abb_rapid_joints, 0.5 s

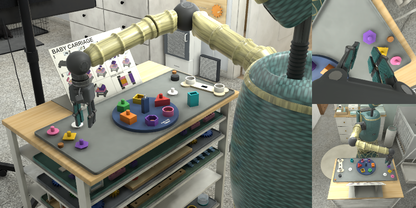R joints 106 30 73 96 104 79 -38, 773 -22 107, -1 0 -100, 98 18 -1, 36. Torso joints 543. Base. Camera -18 1060 871, 37 -80 -47, -91 -41 -2
MoveAbsJ [106.2,30.2,72.8,95.7,104.2,79.0,-38.5], vmax, fine, tool0;
g_MoveTo 35.7;
Set_torso [543.0];
Set_base [0.0,0.0,0.0];

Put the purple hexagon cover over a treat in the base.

MoveAbsJ [104.4,27.7,71.9,94.1,102.7,76.7,-36.0], vmax, fine, tool0;
g_MoveTo 36.3;
Set_base [0.1,-0.2,0.0];
